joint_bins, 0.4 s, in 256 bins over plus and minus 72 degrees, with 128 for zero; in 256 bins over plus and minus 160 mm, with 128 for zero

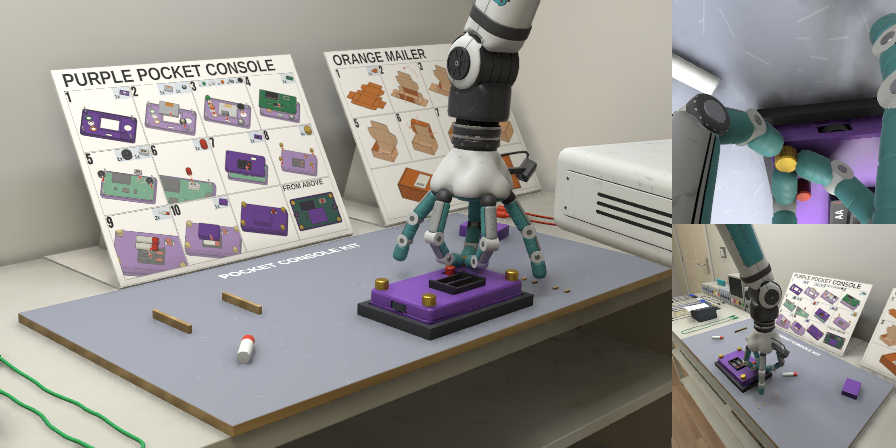R joints -14 28 127 9 25 -130, 444 115 44, -3 6 -100, -72 69 7, 15, tips 0 -15 133, 89 -29 145, 9 12 132, -9 13 132, -89 -29 145. Torso joints 709. Base. Camera -617 859 424, 86 -45 -25, -46 -89 2

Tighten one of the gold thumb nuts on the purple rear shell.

128 128 128 129 129 138 0 128 128 127 128 128 128 128 128 128 127 127 129 128 128 128 128 128 128 128
